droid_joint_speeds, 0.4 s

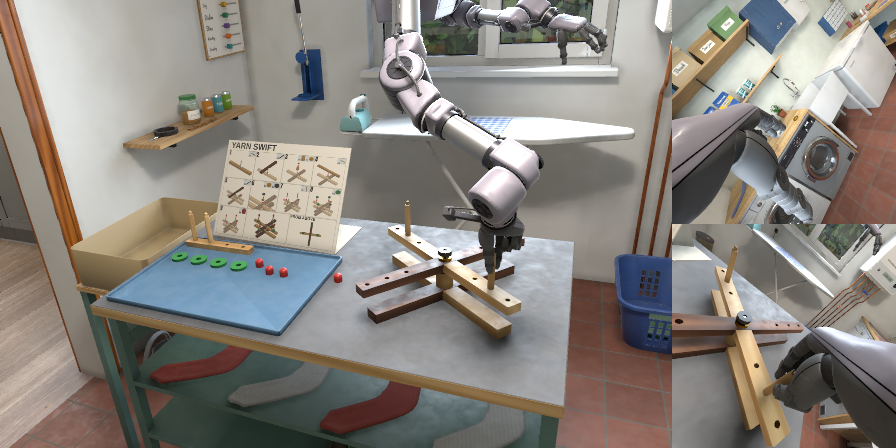R joints 6 46 53 83 -90 -122, 287 -555 150, 0 2 -100, 1 100 2, 6, tips 15 37 123, 21 58 125, 5 58 125, -12 43 56, -28 39 51. L joints -32 61 139 13 -36 27, 419 318 436, 42 2 -91, -80 47 -36, 96, tips 15 12 123, 26 -105 124, 5 -106 125, -16 -106 122, -40 -102 103. Torso joints 730. Base. Camera 403 -1546 691, -38 83 -41, 92 38 -7

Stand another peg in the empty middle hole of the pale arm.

[0.00, 0.00, 0.00, 0.00, 0.00, 0.00, 0.91, 0.000, -0.018, 0.005, 0.000, 0.013, 0.003, 0.000, 0.010, 0.003, 0.000, 0.000, 0.000, 0.000, 0.000, 0.000, 0.00, 0.00, 0.00, 0.00, 0.00, 0.00, 0.00, 0.000, 0.000, 0.000, 0.000, 0.000, 0.000, 0.000, 0.000, 0.000, 0.000, 0.000, 0.000, 0.000, 0.000, 0.000, 0.000, 0.000, 0.000, 0.000]
